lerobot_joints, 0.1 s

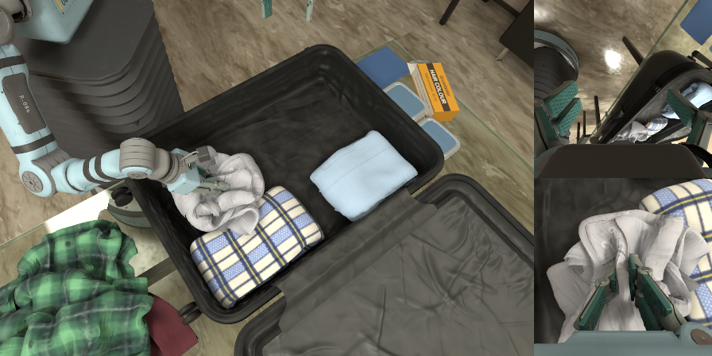R joints 16 34 108 -132 86 -17, 467 -292 92, 51 26 -82, 50 -87 3, 15. L joints 56 15 62 36 -110 76, 545 229 151, 15 -41 -90, 93 -25 27, 120. Torso joints 303. Camera 625 -614 858, -5 43 -90, 98 19 3
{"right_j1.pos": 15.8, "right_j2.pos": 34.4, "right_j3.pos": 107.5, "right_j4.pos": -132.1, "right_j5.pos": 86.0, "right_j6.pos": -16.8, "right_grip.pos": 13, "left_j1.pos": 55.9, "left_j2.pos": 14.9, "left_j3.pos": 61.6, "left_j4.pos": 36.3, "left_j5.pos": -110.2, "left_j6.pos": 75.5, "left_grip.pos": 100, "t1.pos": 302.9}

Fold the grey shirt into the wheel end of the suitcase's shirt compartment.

{"right_j1.pos": 15.8, "right_j2.pos": 34.4, "right_j3.pos": 107.1, "right_j4.pos": -132.1, "right_j5.pos": 85.8, "right_j6.pos": -17.1, "right_grip.pos": 45, "left_j1.pos": 56.0, "left_j2.pos": 14.8, "left_j3.pos": 61.4, "left_j4.pos": 36.2, "left_j5.pos": -110.1, "left_j6.pos": 75.5, "left_grip.pos": 100, "t1.pos": 302.9}
